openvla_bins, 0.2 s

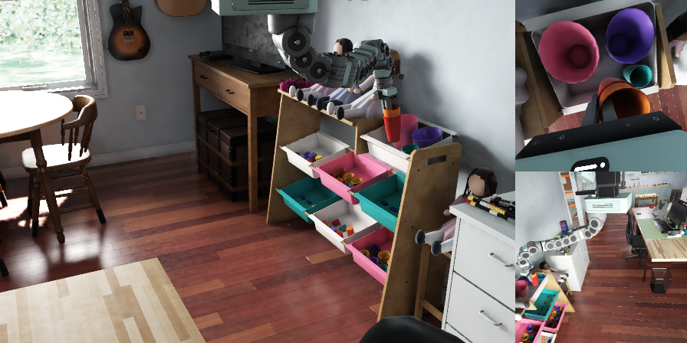R 581 -239 2465, 21 90 39, 40 28 -87, 9. Base. Camera 1632, -1 -93 -37

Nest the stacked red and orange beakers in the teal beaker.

146 134 102 128 142 142 15 128 128 128
